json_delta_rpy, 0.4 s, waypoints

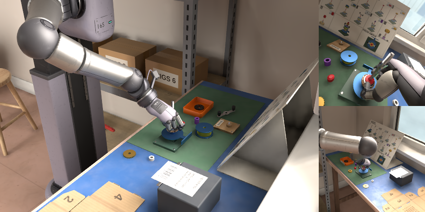R 450 -79 51, 6 37 -93, 99 -16 0, 16, tips 14 19 91, 14 59 92, 6 37 55, -8 35 49. Base. Camera 931 -831 652, -50 70 -51, 82 57 -1

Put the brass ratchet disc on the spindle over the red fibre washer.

{"arm": {"position": {"x": -2.1, "y": -4.8, "z": 8.9}, "grip": 0.18, "thumb": {"thumb_x": 0.0, "thumb_y": 1.2, "thumb_z": -1.0}, "index": {"index_x": 0.2, "index_y": 0.0, "index_z": -1.0}, "middle": {"middle_x": 0.0, "middle_y": -0.5, "middle_z": 5.5}, "ring": {"ring_x": 0.0, "ring_y": -1.3, "ring_z": 6.0}}, "base": {"forward": -0.1, "left": 0.0, "turn_left": 0.0}}
